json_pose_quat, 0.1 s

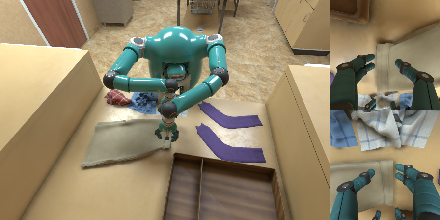R 395 -46 74, -1 -9 -100, 5 99 -9, 45, tips 0 -32 146, 12 30 147, -12 31 147. L 550 -52 72, 0 -9 -100, -5 -100 9, 45, tips 0 32 146, 12 -31 147, -12 -31 147. Base. Camera 1028 -7 878, -64 -6 -77, -3 100 -5
{"right": {"position": [0.395, -0.046, 0.074], "rotation": [0.004, -0.025, -0.999, 0.045], "gripper": 0.045, "thumb": [0.000, -0.032, 0.146], "index": [0.012, 0.030, 0.147], "middle": [-0.012, 0.031, 0.147]}, "left": {"position": [0.550, -0.052, 0.072], "rotation": [0.043, 0.999, -0.025, 0.000], "gripper": 0.045, "thumb": [0.000, 0.032, 0.146], "index": [0.012, -0.031, 0.147], "middle": [-0.012, -0.031, 0.147]}, "base": [0.000, 0.000, 0.000]}

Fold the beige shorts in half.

{"right": {"position": [0.397, -0.044, 0.067], "rotation": [0.004, -0.024, -0.999, 0.044], "index": [0.012, 0.031, 0.147]}, "left": {"position": [0.551, -0.049, 0.066], "rotation": [0.044, 0.999, -0.024, 0.000], "index": [0.012, -0.030, 0.147], "middle": [-0.012, -0.030, 0.147]}}
